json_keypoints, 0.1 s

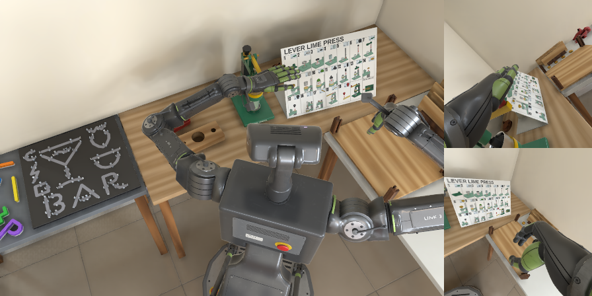R 338 -233 362, 10 24 -97, 94 -34 1, 30, tips 15 24 124, 24 70 125, 7 69 125, -10 41 66, -22 39 60. L 500 93 237, 35 -37 -86, -56 66 -51, 30, tips 55 -104 75, 27 -143 97, 4 -153 102, -18 -145 98, -40 -123 85. Base. Camera -470 -24 1309, 53 19 -83, 30 -95 -3
{"right": {"points": [326.2, -261.1, 477.9, 314.2, -223.9, 361.8, 361.4, -241.1, 362.2], "thumb": [15.2, 24.3, 124.2], "index": [23.6, 69.5, 125.5], "middle": [6.5, 69.4, 124.8], "ring": [-10.0, 40.6, 65.8], "little": [-21.6, 38.7, 59.7]}, "left": {"points": [457.6, 137.2, 340.1, 485.8, 109.4, 224.2, 513.6, 76.8, 249.4], "thumb": [55.4, -103.5, 74.7], "index": [26.7, -143.3, 96.8], "middle": [4.4, -153.1, 102.1], "ring": [-17.8, -144.5, 97.6], "little": [-40.0, -122.9, 84.9]}, "base": [0.0, 0.0, 0.000]}

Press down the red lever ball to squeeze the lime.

{"right": {"points": [327.7, -260.6, 477.8, 315.6, -223.5, 361.6, 362.3, -240.6, 361.9], "thumb": [15.2, 23.7, 124.2], "index": [23.6, 69.9, 125.2], "middle": [6.5, 69.5, 124.8], "ring": [-10.1, 41.0, 65.7], "little": [-21.3, 38.7, 59.7]}, "left": {"points": [460.9, 138.3, 320.8, 487.0, 108.7, 204.8, 515.3, 76.5, 230.0], "thumb": [55.7, -103.8, 74.8], "index": [26.6, -143.4, 96.7], "middle": [4.3, -153.2, 101.9], "ring": [-17.9, -144.2, 98.3], "little": [-39.4, -122.5, 85.3]}}
